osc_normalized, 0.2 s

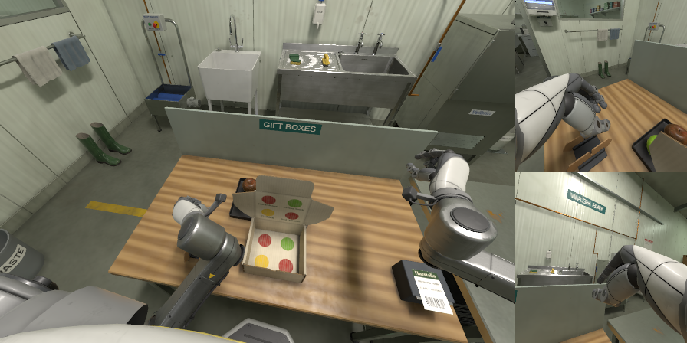R 609 -306 405, 81 14 -57, 56 -48 67, 5, tips 16 35 134, 17 66 136, 7 47 80, -11 44 71. L 428 278 234, 57 -2 -82, -16 -98 -8, 23, tips 15 -31 134, 25 -70 135, 6 -71 135, -11 -71 131. Camera 131 18 779, 66 17 -73, 24 -97 0

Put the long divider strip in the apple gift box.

[0.000, 0.000, 0.000, 0.000, 0.000, 0.000, 0.89, 0.000, 0.000, 0.000, 0.000, 0.000, 0.000, 0.000, 0.000, 0.000, 0.000, 0.000, 0.000, -0.158, 0.001, -0.260, -0.007, 0.181, 0.085, 0.55, 0.000, 0.000, 0.000, 0.000, 0.000, 0.000, 0.000, 0.000, 0.000, 0.000, 0.000, 0.000]
